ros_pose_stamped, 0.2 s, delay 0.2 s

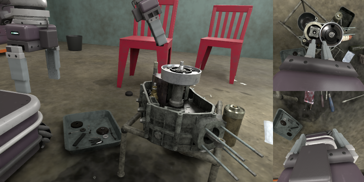R 408 -65 415, 0 0 -100, 0 -100 0, 94. L 659 172 505, 45 15 -88, 30 -95 -1, 23. Camera 708 -422 559, -18 92 -36, 98 21 5
right_pose: {position: {x: 0.4083, y: -0.0652, z: 0.4152}, orientation: {x: 1.000, y: 0.000, z: 0.000, w: 0.001}}
right_gripper: {position: 0.0940}
left_pose: {position: {x: 0.6593, y: 0.1721, z: 0.5045}, orientation: {x: -0.958, y: -0.149, z: -0.240, w: 0.041}}
left_gripper: {position: 0.0227}

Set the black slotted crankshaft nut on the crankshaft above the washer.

right_pose: {position: {x: 0.4080, y: -0.0652, z: 0.4152}, orientation: {x: 1.000, y: 0.000, z: -0.001, w: 0.000}}
left_pose: {position: {x: 0.7249, y: 0.1336, z: 0.4910}, orientation: {x: -0.947, y: -0.204, z: -0.241, w: 0.057}}
left_gripper: {position: 0.0149}
